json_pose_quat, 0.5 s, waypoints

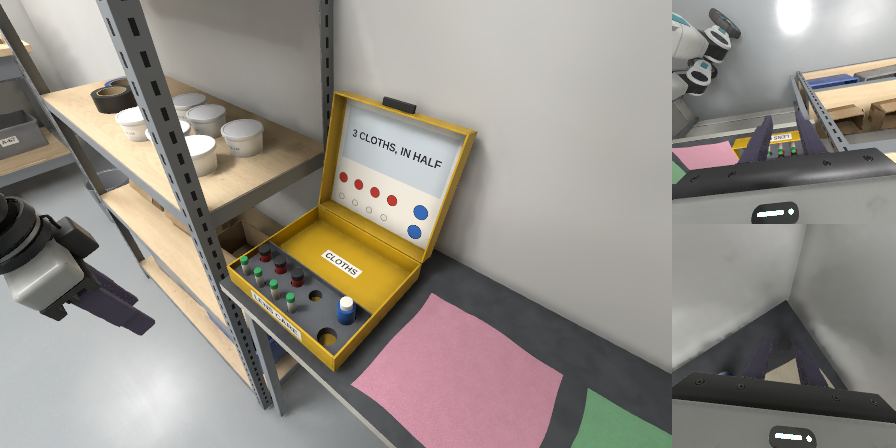R 116 -801 59, 6 -38 -92, -99 -16 0, 40. L 396 296 165, 20 -17 -97, 63 77 0, 43. Base. Head 3 41. Camera 154 4 551, 75 4 -66, 5 -100 0
{"right": {"position": [0.116, -0.801, 0.059], "rotation": [0.129, 0.747, -0.634, 0.150], "gripper": 0.040}, "left": {"position": [0.396, 0.296, 0.165], "rotation": [0.124, 0.334, 0.933, -0.045], "gripper": 0.043}, "base": [0.000, 0.000, 0.000], "head": [0.051, 0.720]}

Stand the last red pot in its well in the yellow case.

{"right": {"position": [0.115, -0.802, 0.047]}, "left": {"position": [0.396, 0.296, 0.164]}, "head": [0.050, 0.720]}
